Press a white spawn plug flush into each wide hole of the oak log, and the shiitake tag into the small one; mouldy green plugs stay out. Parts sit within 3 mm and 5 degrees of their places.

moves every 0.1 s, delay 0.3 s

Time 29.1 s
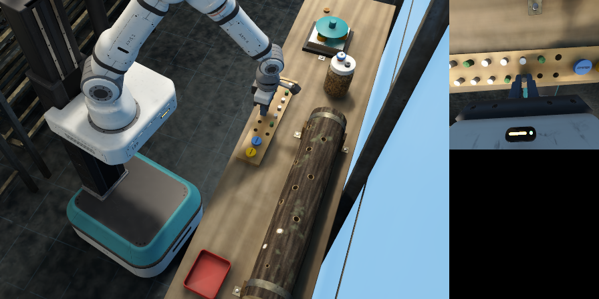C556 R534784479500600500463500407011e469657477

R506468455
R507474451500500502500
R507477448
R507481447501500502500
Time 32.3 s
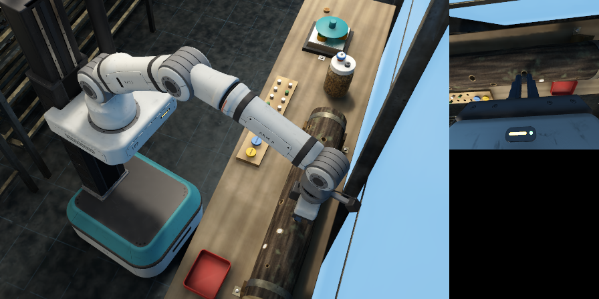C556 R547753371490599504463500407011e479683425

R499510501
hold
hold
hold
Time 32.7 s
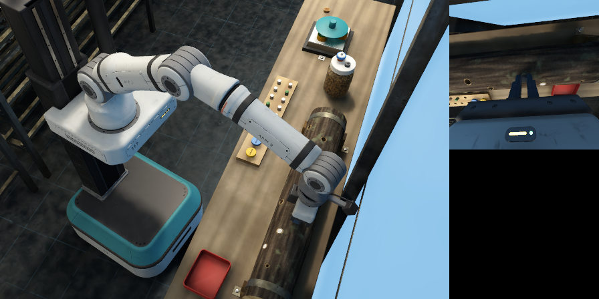C556 R547756371491600503463500407011e479683425

R500503500500500500510
R500501500500500500507
R500499500
R501497501
R501492501
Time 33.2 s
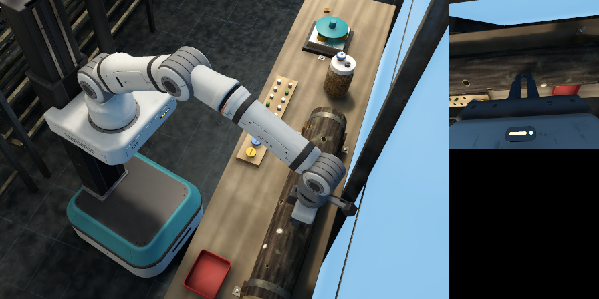C556 R547757371491600504463500407013e479683425

R500490500
R500492500
R500497500
hold
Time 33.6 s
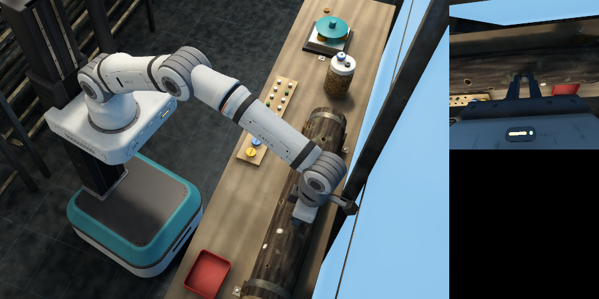C556 R547756371491599504463500407018e479683425

R500500500500500501482
hold
R500500500500500500500
hold
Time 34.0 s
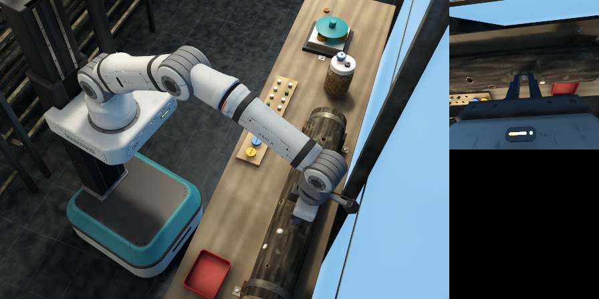C556 R547754371491599504463500407018e479683425

hold
hold
R500501500
R499505500
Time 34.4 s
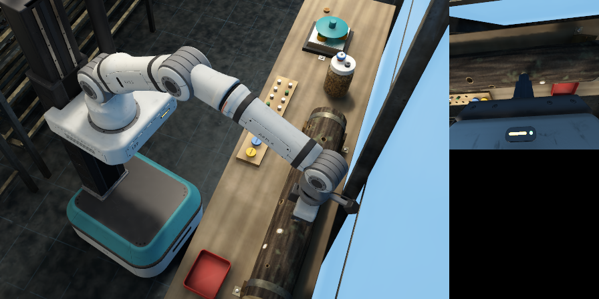C556 R547754371490599504463500407000e479683425

R499510501
R499512501
R498516501
R498518501
R498519501
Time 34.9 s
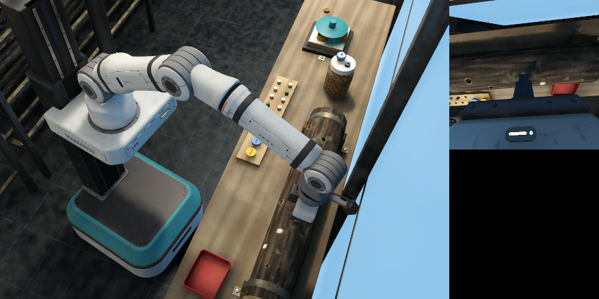C556 R547755371491599503463500407000e479683425

R499518501
R499518501
hold
hold
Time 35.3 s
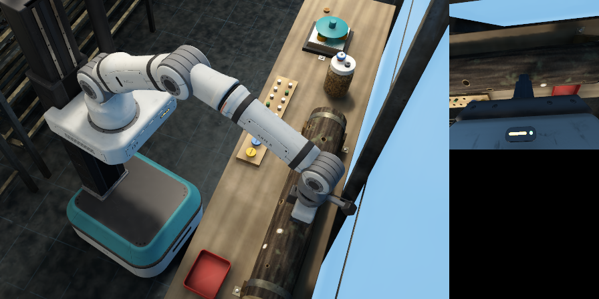C556 R547757372491600503463499407000e479682425

R498501511
R498486524
R498478540
R498477551500500499526
R498489555
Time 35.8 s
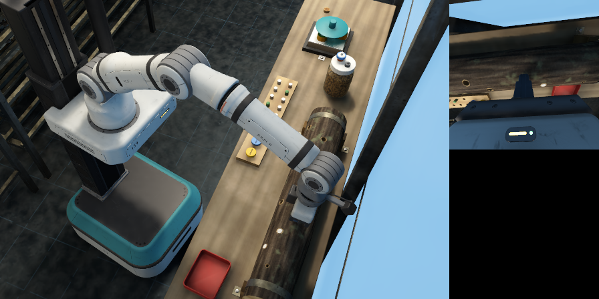C556 R547757372491600503463499407000e479682426

R498497556500500499500
R497502557500500498500
R497503557
R498505556500500498500
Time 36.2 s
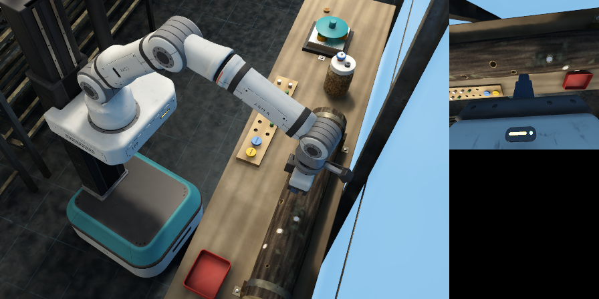C556 R546750391491600503463500407003e474670437

R499507556
R497508556499500498500
R497507556
R498507556500500498500
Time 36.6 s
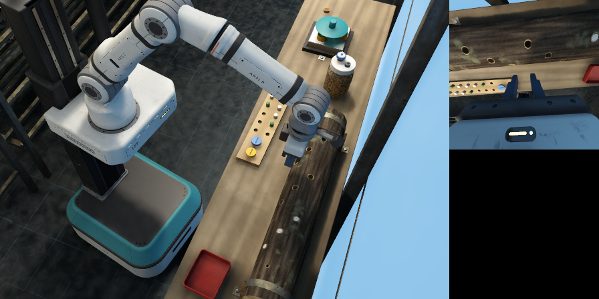C556 R545751414494600503463500407026e469661450

R498508556500500498500
R498511556500500498500
R498513555500500498500
R498518553
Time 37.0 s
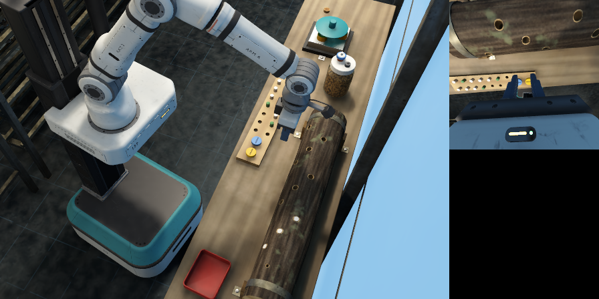C556 R545754438496600501463500407026e465656460

R498522551500499499500
R498527544500499499500
R498530534500500499500
R499530521500500499500
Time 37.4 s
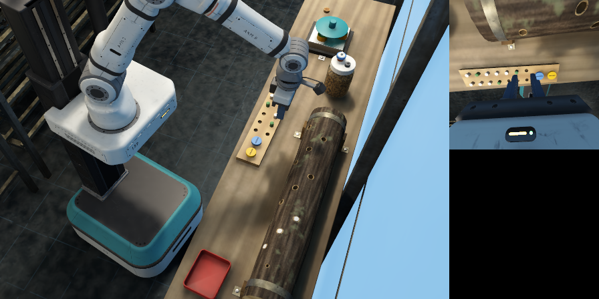C556 R544760460499600501462500407026e464654469

R500526511500500499500
R500516504
hold
hold
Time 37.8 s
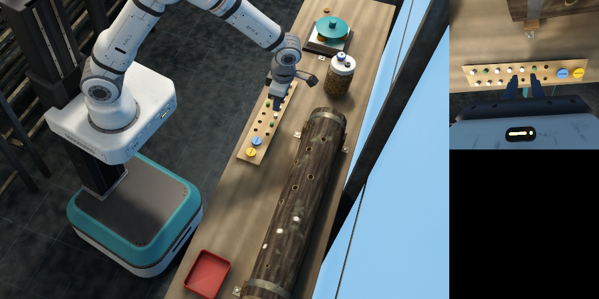C556 R543772475500600500463500407026e469656475

hold
hold
hold
R500507500
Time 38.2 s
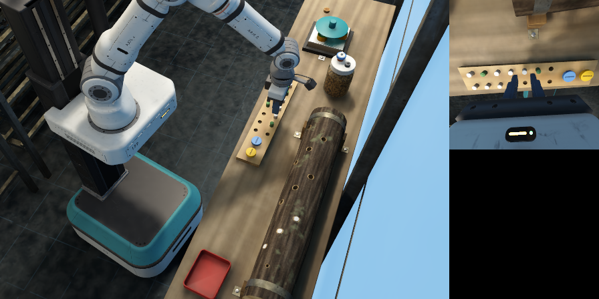C556 R543776476500600500463500407026e471658475

R500515500
R500521499
R500520499
R499515500
R500509500
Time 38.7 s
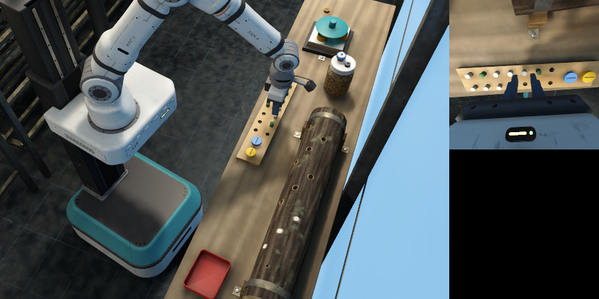C556 R543779476500600500463500407026e472659475

R500504500
hold
hold
R500500500500500500474
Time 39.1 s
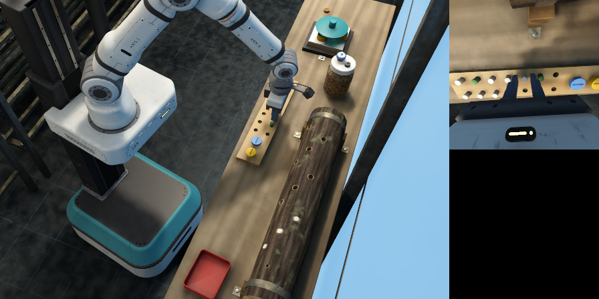C556 R543785476500600500463500407026e475661475

hold
hold
hold
hold
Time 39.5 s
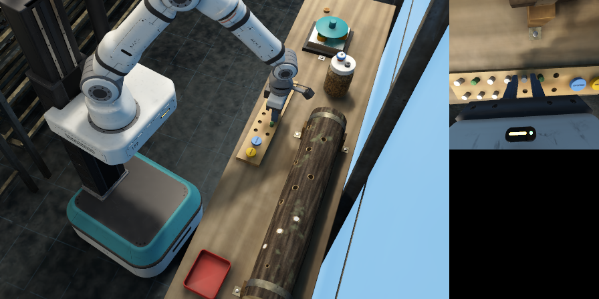C556 R543785475500600500463500407023e476661475

hold
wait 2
R499487498500500499500
R498474493499500497500
R495464482497500492500
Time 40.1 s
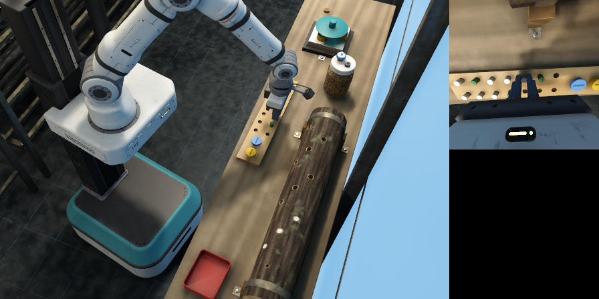C556 R543785475500600500463500407011e476661475

R493464471495500487500
R492467461494500483500
R491473455493500482500
R490479452492500483500
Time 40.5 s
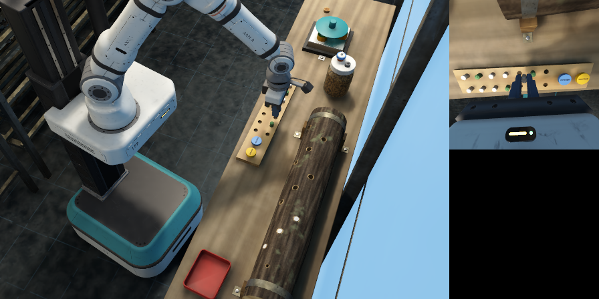C556 R542775471508600498463501407011e469656474

R489483452492500483500
R489486451492499483500
R488488449492499483500
R488489448492500483500
